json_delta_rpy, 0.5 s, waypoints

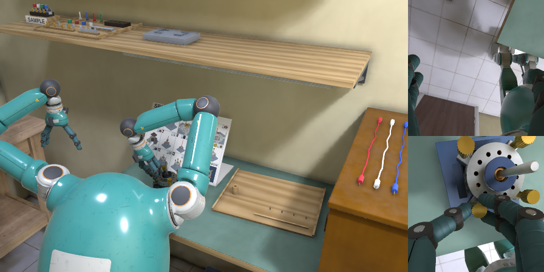R 361 -20 980, 18 -26 -95, -39 -90 18, 7, tips 0 -12 145, 12 11 147, -12 12 146. L 320 341 1094, 0 0 -100, 0 -100 0, 126, tips 0 75 145, 12 -74 147, -12 -74 147. Camera -834 -500 1815, 86 20 -46, 22 -98 0

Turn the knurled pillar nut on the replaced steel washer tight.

{"right": {"position": {"x": -1.2, "y": -0.8, "z": 1.5}, "rotation": {"roll": 17.7, "pitch": -8.3, "yaw": -63.4}, "grip": 0.00, "thumb": {"thumb_x": 0.0, "thumb_y": 8.8, "thumb_z": -3.6}, "index": {"index_x": 0.0, "index_y": -6.5, "index_z": -3.6}, "middle": {"middle_x": 0.0, "middle_y": -6.0, "middle_z": -2.0}}, "left": {"position": {"x": -0.7, "y": 0.1, "z": 0.3}, "rotation": {"roll": 0.0, "pitch": -0.1, "yaw": 0.0}}}
